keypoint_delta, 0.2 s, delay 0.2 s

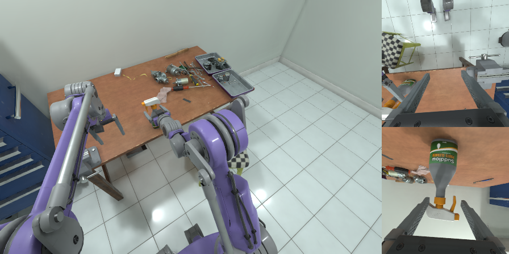R -201 640 606, -51 34 79, -84 -1 -54, 80. L -334 575 387, 0 100 0, -84 0 -54, 80. Camera 817, 0 79 61, 100 0 0

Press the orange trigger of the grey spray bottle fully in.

R480514535 L500500500
